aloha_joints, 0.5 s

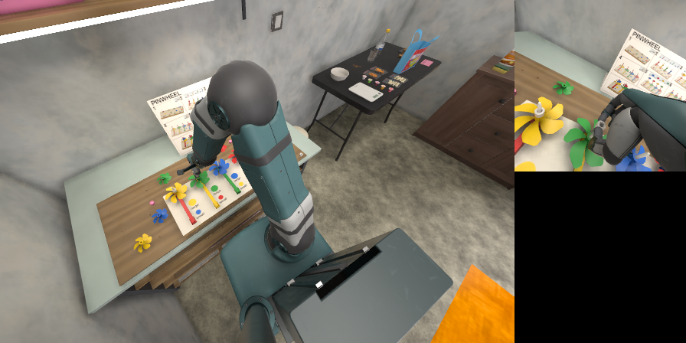R joints -18 20 131 -8 24, 500 176 106, -4 24 -97, 100 -1 -4, 3, tips 18 33 106, 18 59 108, 7 44 66. Torso joints 613. Base. Camera 1 138 752, 48 -27 -84, -49 -87 0
[-0.322, 0.347, 2.294, -0.142, 0.414, 0.03, 0.018, 0.033, 0.106, 0.018, 0.059, 0.108, 0.007, 0.044, 0.066, 0.613, 0.000, 0.000, 0.000]

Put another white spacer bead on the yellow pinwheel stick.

[-0.321, 0.419, 2.295, -0.215, 0.413, 0.00, 0.018, 0.035, 0.105, 0.019, 0.055, 0.106, 0.007, 0.044, 0.067, 0.613, 0.000, 0.000, 0.000]
